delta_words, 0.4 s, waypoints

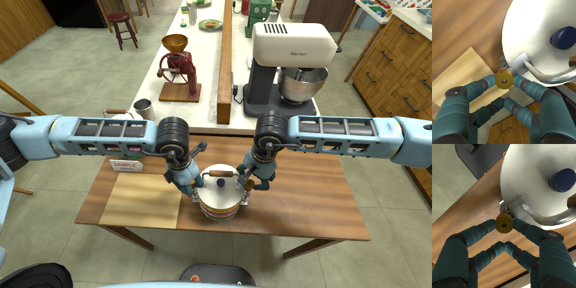R 117 517 257, 0 100 0, -75 0 66, 19, tips 18 -17 130, 19 18 131, -19 6 126, -19 -6 126. L -88 517 239, 0 100 0, 75 0 -66, 19, tips 19 18 130, 19 -17 131, -19 -5 126, -19 5 126. Base. Head 4 53. Camera 683, 0 80 60, 100 0 0

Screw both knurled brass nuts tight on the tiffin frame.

R right 7 near 15 cw 50 close 16t500522490i500466482m500480488r500520488 L left 6 away 14 cw 50 close 15t499483493i500526488m500512494r500488494 E500500
